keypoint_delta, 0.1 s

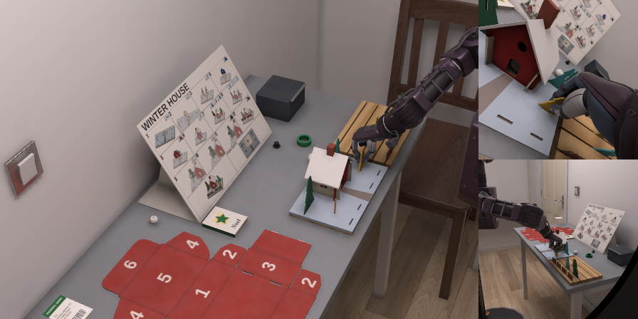R 270 1190 1451, -5 100 0, -86 -5 51, 0, tips 12 33 104, 20 44 105, 4 45 105, -8 36 47, -19 36 42. Base. Camera 1242, -3 63 78, 100 5 0

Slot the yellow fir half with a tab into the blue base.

R499503500t501511496i499495498m500496498r500499501l500500500
